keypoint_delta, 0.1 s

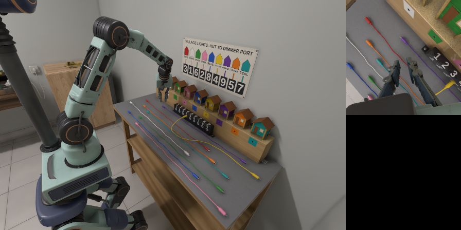R -54 479 968, -6 94 32, 99 0 17, 21. Base. Camera 598, 1 53 85, 100 -2 0

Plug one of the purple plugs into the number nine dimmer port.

R494509530490499490487499503 B500500500
